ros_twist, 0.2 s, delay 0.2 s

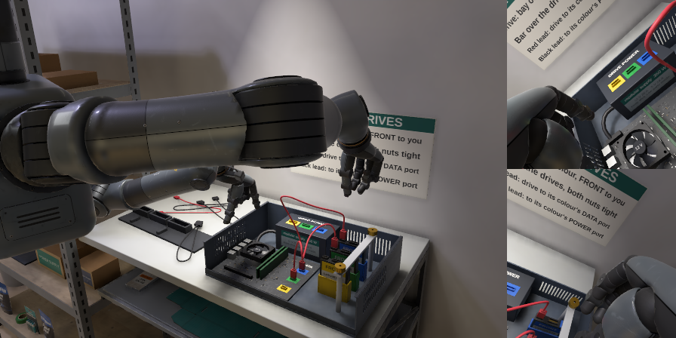R 659 -194 278, -4 13 -99, 99 17 -2, 19, tips 17 29 123, 25 65 125, 6 64 125, -13 40 67. L 515 55 168, -3 6 -100, -94 -35 0, 68, tips 17 11 122, 29 -103 124, 6 -44 80, -13 -40 67. Base. Camera 9 -790 636, 51 79 -34, 83 -55 -3

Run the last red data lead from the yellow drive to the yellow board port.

right_twist: {linear: {x: 0.000, y: 0.000, z: 0.000}, angular: {x: 0.00, y: 0.00, z: 0.00}}
right_gripper: {position: 0.019}
right_thumb: {thumb_x: 0.000, thumb_y: 0.000, thumb_z: 0.000}
right_index: {index_x: 0.000, index_y: 0.000, index_z: 0.000}
right_middle: {middle_x: 0.000, middle_y: 0.000, middle_z: 0.000}
right_ring: {ring_x: 0.000, ring_y: 0.000, ring_z: 0.000}
left_twist: {linear: {x: 0.025, y: 0.068, z: 0.017}, angular: {x: 0.00, y: 0.00, z: -0.09}}
left_gripper: {position: 0.060}
left_thumb: {thumb_x: 0.000, thumb_y: -0.053, thumb_z: 0.007}
left_index: {index_x: -0.003, index_y: 0.045, index_z: 0.007}
left_middle: {middle_x: 0.000, middle_y: 0.000, middle_z: 0.000}
left_ring: {ring_x: 0.000, ring_y: 0.000, ring_z: 0.000}
cmd_vel: {linear: {x: 0.000, y: 0.000}, angular: {z: 0.00}}
